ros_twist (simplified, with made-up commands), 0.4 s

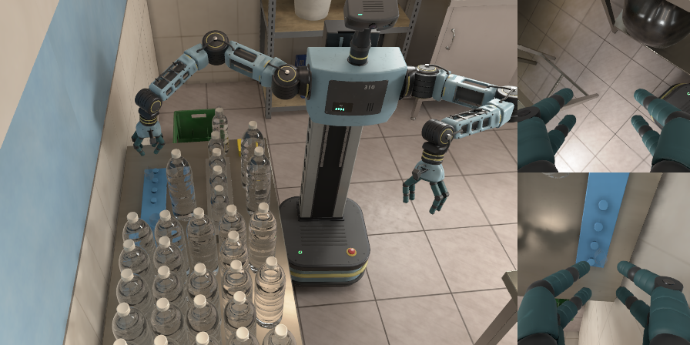R 138 -729 195, -3 -16 -99, 33 -93 14, 31, tips 19 -24 131, 19 24 131, -19 23 131, -19 -23 131. L 485 159 294, 41 -7 -91, -70 -66 -27, 71, tips 19 43 131, 19 -44 131, -19 -44 131, -19 44 131. Base. Camera 1386 -366 1371, -69 2 -72, 2 100 1

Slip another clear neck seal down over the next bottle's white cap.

right_twist: {linear: {x: -0.047, y: -0.033, z: -0.184}, angular: {x: 0.08, y: 0.05, z: -0.12}}
right_gripper: {position: 0.031}
right_thumb: {thumb_x: 0.000, thumb_y: 0.000, thumb_z: 0.000}
right_index: {index_x: 0.000, index_y: 0.000, index_z: 0.000}
right_middle: {middle_x: 0.000, middle_y: 0.000, middle_z: 0.000}
right_ring: {ring_x: 0.000, ring_y: 0.000, ring_z: 0.000}
left_twist: {linear: {x: 0.000, y: 0.000, z: 0.000}, angular: {x: 0.00, y: 0.00, z: 0.00}}
left_gripper: {position: 0.070}
left_thumb: {thumb_x: 0.000, thumb_y: 0.000, thumb_z: 0.000}
left_index: {index_x: 0.000, index_y: 0.000, index_z: 0.000}
left_middle: {middle_x: 0.000, middle_y: 0.000, middle_z: 0.000}
left_ring: {ring_x: 0.000, ring_y: 0.000, ring_z: 0.000}
cmd_vel: {linear: {x: 0.000, y: 0.000}, angular: {z: 0.000}}
